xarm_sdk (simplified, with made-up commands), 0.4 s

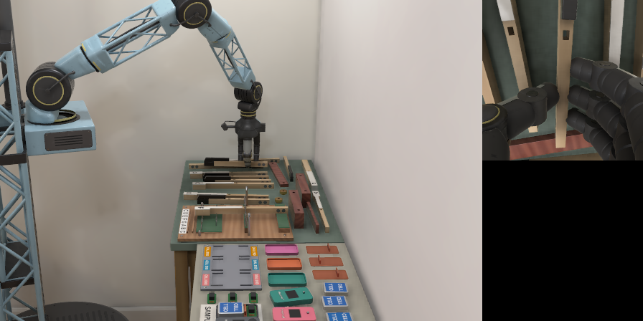R 768 152 52, 3 6 -100, 39 92 6, 6, tips 0 -15 175, 30 14 178, 0 14 177, -30 14 177. Camera 5 -2009 833, 30 90 -32, 95 -32 0
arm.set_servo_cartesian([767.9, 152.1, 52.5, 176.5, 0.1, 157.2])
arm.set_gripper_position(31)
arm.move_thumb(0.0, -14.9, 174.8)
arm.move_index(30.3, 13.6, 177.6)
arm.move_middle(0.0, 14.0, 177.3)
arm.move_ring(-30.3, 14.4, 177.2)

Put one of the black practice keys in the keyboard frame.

arm.set_servo_cartesian([752.5, 84.7, 110.8, 176.0, 0.2, 157.8])
arm.set_gripper_position(0)
arm.move_thumb(0.0, 11.7, 160.6)
arm.move_index(30.3, -0.5, 171.3)
arm.move_middle(0.0, -0.7, 171.2)
arm.move_ring(-30.3, -0.6, 170.9)
